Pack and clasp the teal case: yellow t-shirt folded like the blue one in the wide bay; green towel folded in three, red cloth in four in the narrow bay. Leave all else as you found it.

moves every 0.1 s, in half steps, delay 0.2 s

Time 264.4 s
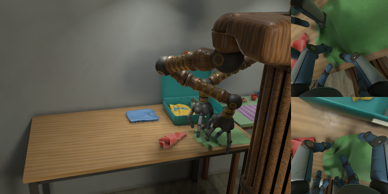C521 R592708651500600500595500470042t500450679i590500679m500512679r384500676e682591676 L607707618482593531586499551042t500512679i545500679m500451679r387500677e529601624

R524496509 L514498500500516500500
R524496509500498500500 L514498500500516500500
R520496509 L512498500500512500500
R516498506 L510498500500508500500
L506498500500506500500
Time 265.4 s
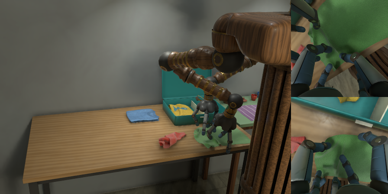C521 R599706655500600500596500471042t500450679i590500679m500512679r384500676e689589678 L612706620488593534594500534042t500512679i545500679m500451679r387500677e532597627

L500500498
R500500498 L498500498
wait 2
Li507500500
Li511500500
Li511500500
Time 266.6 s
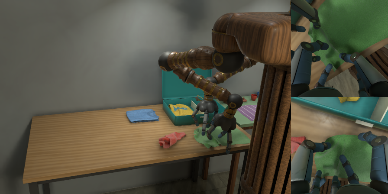C521 R599707655500600500596500471042t500450679i590500679m500512679r384500676e689589678 L611707620488593534594500534042t500512679i562500679m500451679r387500677e532597627

hold
R504500498 L504502500
R508504496 L506504502
R514506496500500502500 L510506504500500502500
R516508496500498502500 L512510504
R518510496 L510512504500500502500
R514510498500500502500 L508510504
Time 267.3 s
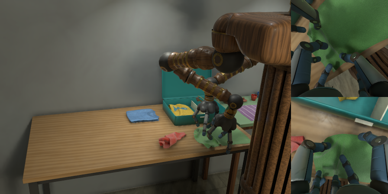C521 R601708655499600500596501471042t500450679i590500679m500512679r384500676e691590678 L613708621487593534594500534042t500512679i562500679m500451679r387500677e534598628

R510510498 L506512502500500502500
R508512498502498502500 L504512500
R504514496 L502512500
R502514496 L502514500
R500514498 L500514498
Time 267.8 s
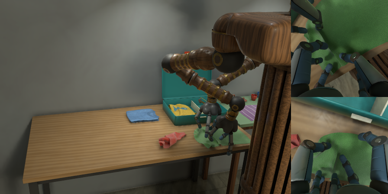C521 R604711655498600501596502472042t500450679i590500679m500512679r384500676e694592678 L614711622486593534594502534042t500512679i562500679m500451679r387500677e536601629

R500514500 L500514498
R500512500 L500510498
R500508498 L502508498
hold
Lt500502500
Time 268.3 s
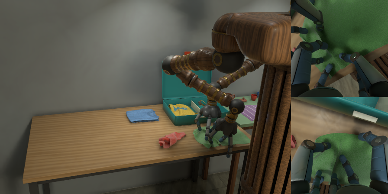C521 R604715655498600501596502472042t500450679i590500679m500511679r384500676e693594677 L614715622486593534594502534041t500512679i562500679m500451679r387500677e537603628

Lt500504501
Lt500505501
Lt500506502m500508501
Lt500506503m500507502
Lt500505504
hold
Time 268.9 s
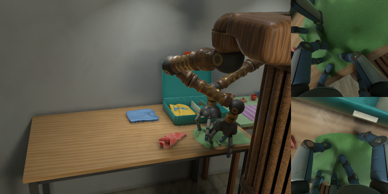C521 R604715655498600501596502472041t500450679i590500679m500511678r384500676e693594677 L614715622486593534594502534040t500514678i562500679m501454680r387500677e537603628

Lt500502503
Lt500502503
Lt500502502
hold
Lt500502497m500501500
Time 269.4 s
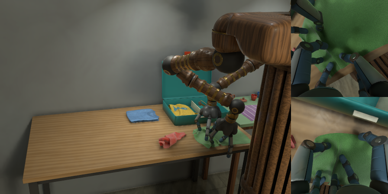C521 R604715655498600501596502472041t500450679i590500679m500511678r384500676e693594677 L615715622486593534594502534034t500511680i562500679m501457681r387500677e537603628

Lt500506499
Lt500507499
Lt500501500
Lt500496501
Rt500513500 Lt500490499
Rt500514501 Lt500489499
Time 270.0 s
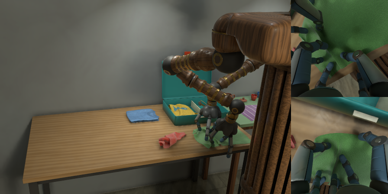C521 R604715655498600501596502472041t500450679i590500679m500511678r384500676e693594677 L614715622486593533594502534037t500515679i562500679m501458681r387500677e537603628

Rt500515500 Lt500490498
Lt500501501
Lt500506501
Lt500508502
Lt500505501
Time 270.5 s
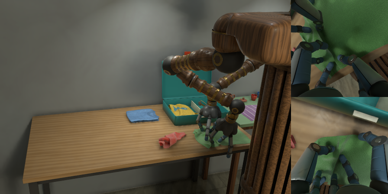C521 R604715655498600501596502472024t500467679i590500679m500511678r384500676e693594677 L614715622486593533594502534027t500506678i562500679m501459680r387500677e537603628

Lt500506501
Lt500508501
Lt500508501
Lt500506502
Lt500502503
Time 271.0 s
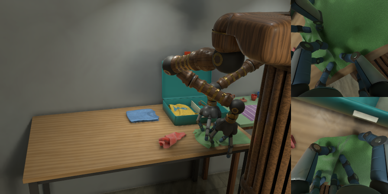C521 R604715655498600501596502472023t500468679i590500679m500511678r384500676e693594677 L614715622486593533594502534036t500514678i562500679m501459680r387500677e537603628

Lt500496502
L500504500500500500500
L498504500498498504500t500496499
L498504498498498506500t500496497
L498504498498498506500t500498496
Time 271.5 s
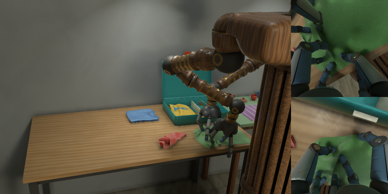C521 R604715655498600501596502472023t500468679i590500679m500511678r384500676e693594677 L615715622486593533594502534034t500512680i562500679m501458681r387500677e538603629

Lt500501497
L500500498t500503500
Lt500503502
Lt500502503m499506498
Lm499507501
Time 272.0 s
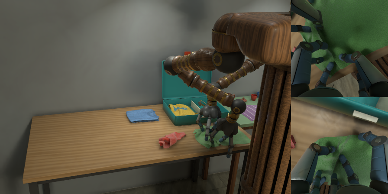C521 R604715655498600501596502472023t500468679i590500679m500511678r384500676e693594677 L614715622482593532593506535033t500511676i562500679m501459681r387500677e539603629

Lt500501503
Lt500502503
Lt500503503
Lt500505503m499502500
Lt500506502
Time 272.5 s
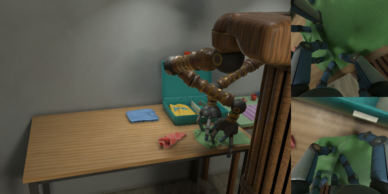C521 R604715655498600501596502472023t500468679i590500679m500511678r384500676e693594677 L615715622483593532594505535025t500511679i562500679m500466682r387500677e539603629

Lt500508501
Lt500509500
hold
Lt500505501
Lt500499502
Lt500491499
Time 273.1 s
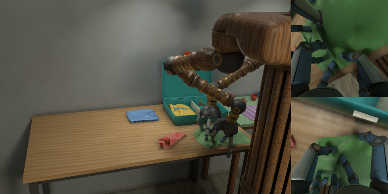C521 R604715655498600501596502472023t500468679i590500679m500511678r384500676e693594677 L614715622482593532593506535030t500517678i562500679m500467681r387500677e539603629

Rt500510501 Lt500488498
Lt500488497m500501500
Rt500511500 Lt500497500
Rt500512499 Lt500505502
Rt500512499 Lt500508502
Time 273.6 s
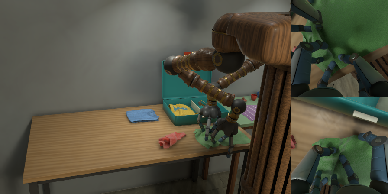C521 R604715655498600501596502472016t500476680i590500679m500511679r384500676e693594677 L614715622482593532593506535016t500504677i562500679m500468681r387500677e539603629

Rt500513497
Rt500508497 Lt500505501
Rt500498499 Lt500506501
Rt500493500 Lt500506502
Rt500493501 Lt500506502
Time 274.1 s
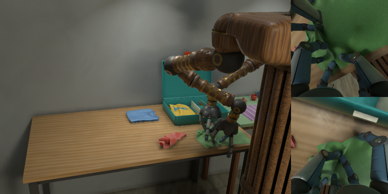C521 R604715655498600501596502472001t500490678i590500679m500511678r384500676e693594677 L614715622482593532593506535024t500512678i562500679m500469681r387500677e540603629

Lt500504503
Lt500502503
Rt500499500
Lt500498500m500501500
L498504500498500504500t500498499
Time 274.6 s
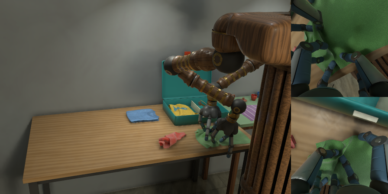C521 R604715655498600501596502472008t500484679i590500679m500511678r384500676e693594677 L615715622483593532593505535025t500513679i562500679m500468681r387500677e539603629

L498502500498498510500t500499498
L500502500498498508500
Lt500502500
Lt500504502
Lt500506503m500501500
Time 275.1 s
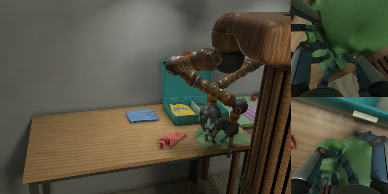C521 R604715655498600501596502472008t500483679i590500679m500511678r384500676e693594677 L614715622478593530593510536021t500510677i562500679m500469681r387500677e542603630

Lt500507503m500511498
Lt500505503m500507500
Lt500504504m500507500
Lm500509499
Lt500504504m500509498
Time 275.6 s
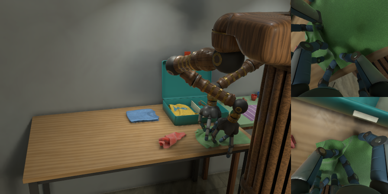C521 R604715655498600501596502472008t500483679i590500679m500511678r384500676e693594677 L614715622478593530593510536016t500512679i562500679m500476681r387500677e542603630

Lt500505504
Lt500506503
Lt500508501
Lt500509500
Lt500508499
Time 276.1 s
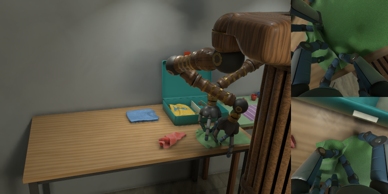C521 R604715655498600501596502472008t500483679i590500679m500511678r384500676e693594677 L614715622479593530593510536007t500511680i562500679m500485679r387500677e542603630

Lt500508500
Lt500504502
Lt500499503
Rt500514496m500495497 Lt500489499
Lt500489498
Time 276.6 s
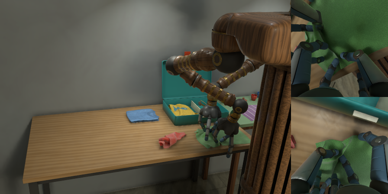C521 R604715655498600501596502472008t500483679i590500679m500511678r384500676e693594677 L614715622478593530593510536012t500516678i562500679m500485679r387500677e542603630

Lt500488498
Lt500500501
Lt500505502
Lt500507501m501501498
Lt500511502m500501499
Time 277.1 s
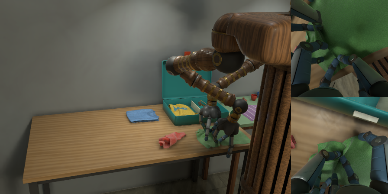C521 R604715655498600501596502472000t500492678i590500679m500511678r384500676e693594677 L614715622478593530593510536001t500505678i562500679m500484680r387500677e542603630

Lt500513503
Lt500513503
Lt500506500
Lt500500499
Lt500494499
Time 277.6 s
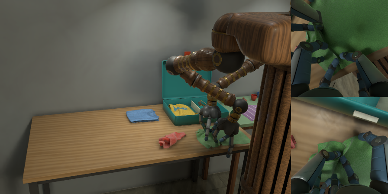C521 R604715655498600501596502472000t500492678i590500679m500511678r384500676e693594677 L614715622478593530593510536011t500516678i562500679m500485679r387500677e542603630

Lt500491500
Lt500498502m500511496
Lt500490499
Lt500489497
L500500498t500488496m500507496
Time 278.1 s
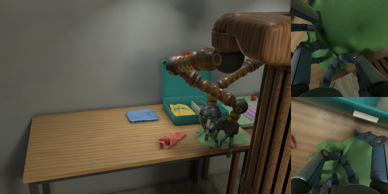C521 R604715655498600501596502472000t500492678i590500679m500511678r384500676e693594677 L614715622478593530593510536000t500510678i562500679m500490677r387500677e542603630

Lt500486493
Lt500486491
Lt500488489
Lt500495493
Lt500496494
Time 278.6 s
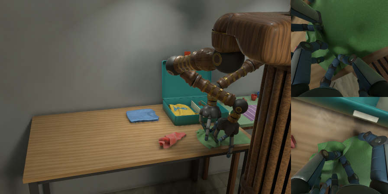C521 R604715655498600501596502472000t500492678i590500679m500511678r384500676e693594677 L614715622478593530593510536000t500505678i562500679m500487679r387500677e542603630

Lt500498497
Lt500496498
hold
Lt500496498
Lt500498500
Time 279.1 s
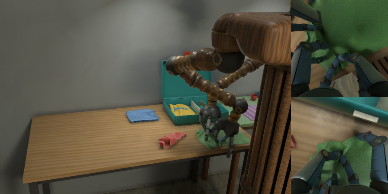C521 R604715655498600501596502472000t500492678i590500679m500511678r384500676e693594677 L614715622478593530593510536000t500507677i562500679m500488678r387500677e542603630

L500498498
R502490498 L500488498
R504480498 L502478498
R504474500 L506476500
R506472502 L508476500
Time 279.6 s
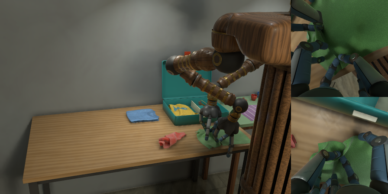C521 R604713655498600501596502472000t500492678i590500679m500511678r384500676e694593677 L614713622478593530593510536000t500508678i562500679m500488679r387500677e542602631

R510474502 L510476500
R514476502 L512476500
R516476502500498500500 L514476500500500502500
R516476502500498502500 L516476502
R520478505500498504500 L518478502498500502500
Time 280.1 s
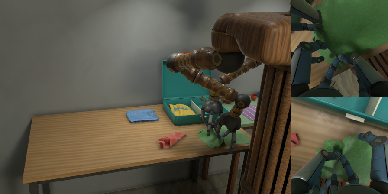C521 R607706656498600501596503473000t500492678i590500679m500511678r384500676e698588679 L617706623478593530593510536000t500508678i562500679m500488679r387500677e544599632

R522478505500496504500 L520480503498502504500
R524478507500494506500 L524480505498502504500
R524480507500496506500 L524482505498500504500
R526482507500496506500 L526484505498500504500
R526484505500494506500 L524486503498500504500
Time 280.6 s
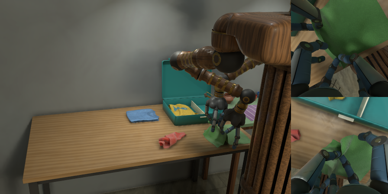C521 R614700658492600501597508477000t500492678i590500679m500511678r384500676e708583679 L624700624475593528593514535000t500508678i562500679m500488678r387500677e549597635

R516490504 L516490500
hold
R498500498
hold
hold
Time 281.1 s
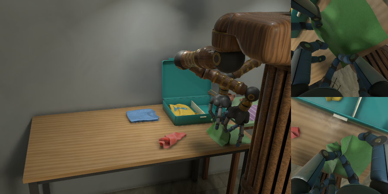C521 R617699659490599500597510479000t500492678i590500679m500511678r384500676e714581679 L627699625474593527592516535000t500508678i562500679m500489678r387500677e553597636

hold
hold
Li493500500
Li493500502
Li493500502
Li492500502
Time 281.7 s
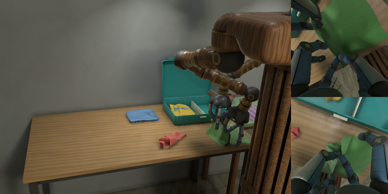C521 R617699659490599500597510479000t500492678i590500679m500511678r384500676e714581679 L627699625474593527593516535000t500508678i559500679m500489678r387500677e553597636

Li490500500
Li489500500
Li488500499
Li488500498
Lt500496497i490500498
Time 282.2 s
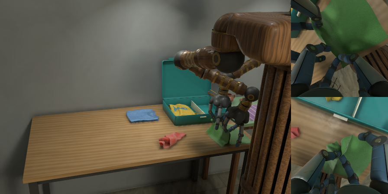C521 R617699659490600500597510479000t500492678i590500679m500511678r384500676e714581679 L626699625474593527593516535000t500508678i544500681m500489678r387500677e553597636

Lt500495496
Lt500494495
Lt500494496
Ri487500501r509500503 Lt500495498
Ri483500501r514500505 Lt500496499
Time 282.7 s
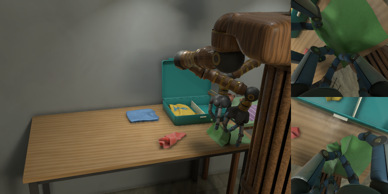C521 R617699659490600500597510479000t500492678i590500679m500511678r384500676e714581679 L626699625474593527593516535000t500509678i535500679m500490677r387500677e553597636

Ri483500501r517500506
Ri483500500r517500505 Lt500497498
Ri484500499r518500504
Ri487500499r518500503 Lt500496497
Rr518500502 Lt500494496
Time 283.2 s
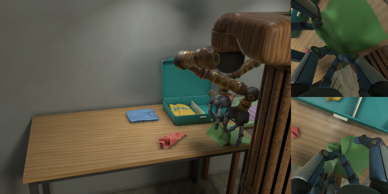C521 R617699659490600500597510479000t500492678i568500680m500511678r404500683e714581679 L626699625474593527593516535000t500509678i535500679m500490678r387500677e553597636

Rr518500501
Rr518500501 Lt500495497
Rt500506496i499500500r518500500 Lt500497498
Rt500507495r517500499
Rt500508495r512500498
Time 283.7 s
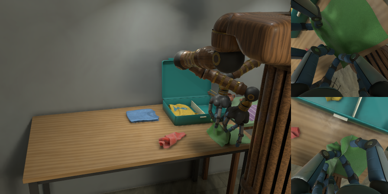C521 R617699659490600500597510479000t500492678i558500679m500511678r431500685e714581679 L626699625474593527593516535000t500508678i535500679m500489678r387500677e553597636

Rr508500498 Lt500495498
Rr506500498 Lt500494497
Rr506500498 Lt500495497
Rr505500497 Lt500497498
R498498498r505500497
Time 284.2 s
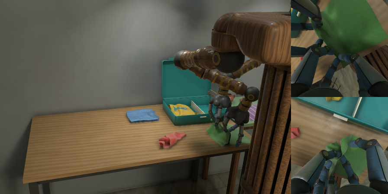C521 R617699659490600500597510479000t500492677i558500679m500511678r448500683e714581679 L626699625474593527593516535000t500508678i535500679m500489678r387500677e553597636

Rr504500497
hold
Rt500506496 Lt500494496
Rt500504497
Rt500504498m500493497 Lt500496498
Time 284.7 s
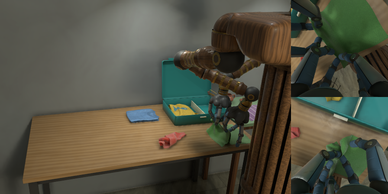C521 R617699659490600500597510479000t500493677i558500679m500512678r455500679e714581679 L626699625474593527593516535000t500509678i535500679m500490678r387500677e553597636

R502496498500498500500 L502496498
R514488502498490504500t500504498 L514488500502502504500
R526482507496484506500 L526482505504502506500t500497498
R534484509498486506500 L532484505502502506500t500495497
R534488509500488508500 L532488505500500506500t500494496
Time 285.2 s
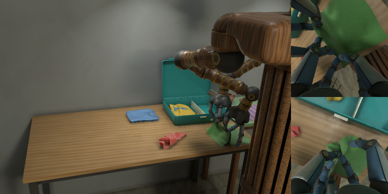C521 R618697660488599499598511484000t500493677i558500679m500512679r455500679e719579678 L628697625473592528593517534000t500509678i535500679m500490678r387500677e558596638

R534490509500488508500 L532490507500500506500t500495497
R534494509500490508500 L532494505498502506500t500497498
R532496509500490508500 L532496505498502506500
R532496509500490508500 L530498505
R534498511500490508500 L530500505500500504500t500496498
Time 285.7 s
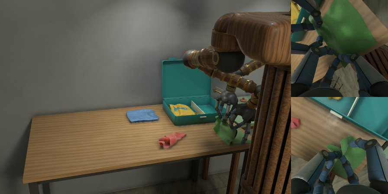C521 R628695663481598496598518495000t500493677i558500679m500512679r455500679e733575675 L637695628467590528592523533000t500509678i535500679m500490678r387500677e570596640

R534500511500488508500 L532500503498502506500t500494497
R534504509500490508500 L532502503498502506500t500495497
R532506509502490508500 L530506503500500506500t500497498
R530506509502490508500 L530508505500500504500
R528508509502490508500 L528508505498502504500
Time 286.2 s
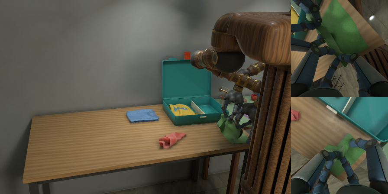C521 R637695666474596494596526505000t500493677i558500679m499512679r455500679e746574670 L646695630463589527591528532000t500508678i535500679m500489678r387500677e581597641

R528512509500490508500 L526510503498502504500
R528512509500490508500 L526512503500500504500t500494497
R526514509502492508500 L526514503500500504500
R524516507502492506500 L524516501498502504500t500496498
R522518507502492506500 L520518501498502504500
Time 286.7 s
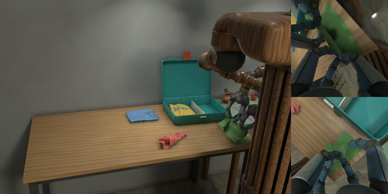C521 R645698669467594491593534514000t500493677i558500679m498512679r454499679e755575665 L654698632459587526589533531000t500509678i535501679m500490678r387500677e591599640

R520518507502494506500 L518520500e524520491
R518520506502494506500 L516520500500500502500
R516520506502494506500 L514520498500500504500t500495497
R514522504502494504500 L512522498t500494496
R512524504502496502500 L512524498498502502500
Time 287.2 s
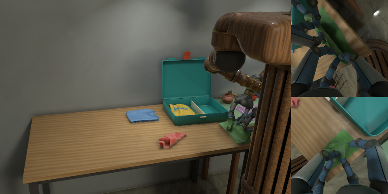C521 R652704671462592490589540521000t500493677i558500679m498512679r454499679e761578662 L660704634455586525588538530000t500509678i535501679m500490678r387500677e599603638

R508524502 L508526498t500497498
R506524502 L504524496
R504524502 L502524496
R500522500 L502522496t500495497
R498514500 L500514496t500494496
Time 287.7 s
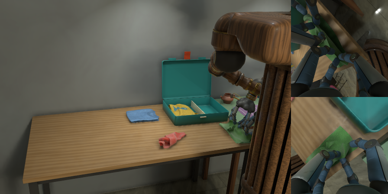C521 R654710672461591490589540523000t500493677i558500679m498512679r454498679e762583660 L662710634454585525588539529000t500509678i535501679m501490678r387500677e603607636

Lt500495497
Lt500497498
hold
hold
Lt500505501m499494501
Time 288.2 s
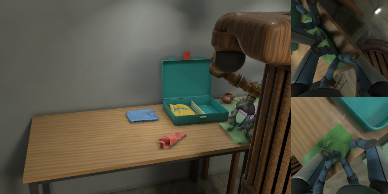C521 R654713672461591490588540523000t500493677i558500679m498512679r454498679e761584660 L663713634454585525588539529000t500509678i535501679m501490678r387500677e603608636

Lt500513503m499493502
Lt500513502
R498498496 Lm500496501
Lt500503498
Lt500502498
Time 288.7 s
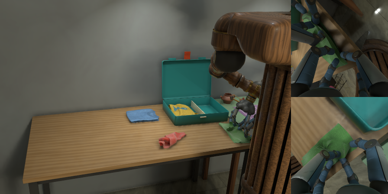C521 R654713672461592490589540523000t500493677i558500679m498512679r455500679e761584661 L663713634454585525588539529017t500521680i535500679m500484679r387500677e603608636

Lt500502498
Lt500501500
Lt500499501
hold
hold
